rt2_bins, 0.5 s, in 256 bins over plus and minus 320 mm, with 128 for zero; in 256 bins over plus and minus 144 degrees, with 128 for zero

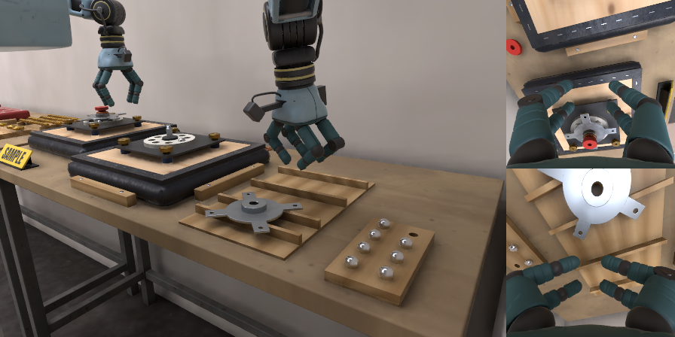R 319 -391 78, 13 -4 -99, 36 93 1, 24, tips 19 -20 109, 19 20 109, -19 19 109, -19 -19 109. L 402 224 150, 0 0 -100, -98 21 0, 49, tips 18 33 131, 19 -33 131, -19 -33 131, -19 33 131. Base. Camera -182 -669 255, 76 58 -30, 60 -80 -3

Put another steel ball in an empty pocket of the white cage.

0 127 83 115 128 128 136 201 128 128 128 128 128 128 128 128 128 128 128 128 128 128 128 128 128 128 143 128 128 128 128 128 128 128 128 128 128 128 128 128 128 128
